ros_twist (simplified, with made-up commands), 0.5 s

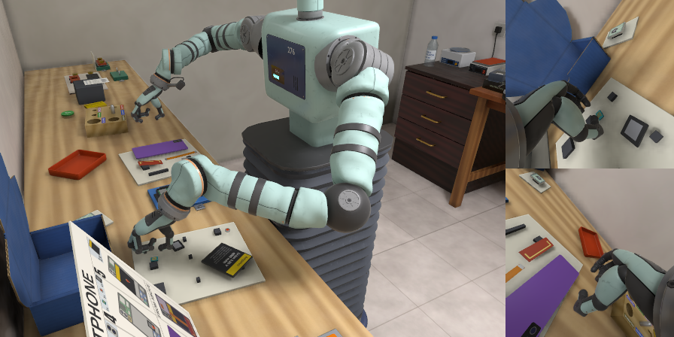R 389 -330 100, -1 0 -100, 100 0 -1, 25, tips 13 13 91, 14 64 92, 5 37 62. L 523 206 26, 0 0 -100, -98 21 0, 11, tips 14 -22 91, 14 -56 91, 5 -36 62. Base. Camera 625 878 585, -39 -78 -49, -89 45 -1

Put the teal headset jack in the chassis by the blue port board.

right_twist: {linear: {x: 0.000, y: 0.000, z: 0.000}, angular: {x: 0.00, y: 0.00, z: 0.00}}
right_gripper: {position: 0.025}
right_thumb: {thumb_x: 0.000, thumb_y: 0.000, thumb_z: 0.000}
right_index: {index_x: 0.000, index_y: 0.000, index_z: 0.000}
right_middle: {middle_x: 0.000, middle_y: 0.000, middle_z: 0.000}
left_twist: {linear: {x: 0.000, y: -0.002, z: -0.042}, angular: {x: 0.00, y: 0.00, z: 0.00}}
left_gripper: {position: 0.011}
left_thumb: {thumb_x: 0.000, thumb_y: 0.000, thumb_z: 0.000}
left_index: {index_x: 0.000, index_y: 0.000, index_z: 0.000}
left_middle: {middle_x: 0.000, middle_y: 0.000, middle_z: 0.000}
cmd_vel: {linear: {x: 0.000, y: 0.000}, angular: {z: 0.000}}
